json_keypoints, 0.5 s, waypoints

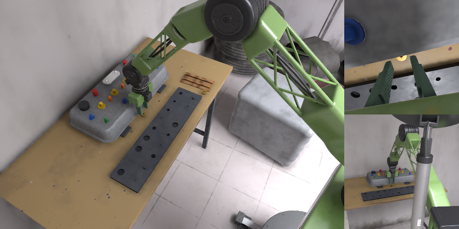R 917 213 38, 0 0 -100, 25 -97 0, 35. Camera 302 666 933, 44 -46 -77, -72 -70 0
{"arm": {"points": [916.5, 212.8, 157.7, 910.1, 239.3, 37.6, 923.9, 186.3, 37.7]}}

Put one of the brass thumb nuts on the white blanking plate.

{"arm": {"points": [919.6, 212.8, 122.8, 912.4, 239.4, 2.8, 926.0, 186.3, 2.7]}}
